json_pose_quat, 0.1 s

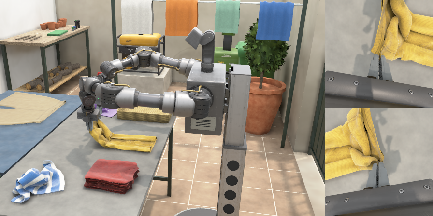R 665 -77 124, 10 28 -96, 100 -2 10, 2. L 657 76 122, 10 -27 -96, -100 -3 -9, 4. Base. Camera -21 1690 923, 16 -92 -37, -98 -18 1
{"right": {"position": [0.665, -0.077, 0.124], "rotation": [0.064, -0.702, -0.697, -0.134], "gripper": 0.002}, "left": {"position": [0.657, 0.076, 0.122], "rotation": [0.064, 0.706, -0.693, 0.132], "gripper": 0.004}, "base": [0.000, 0.000, 0.000]}

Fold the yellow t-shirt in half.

{"right": {"position": [0.664, -0.078, 0.125], "gripper": 0.001}, "left": {"position": [0.656, 0.076, 0.123], "gripper": 0.003}}
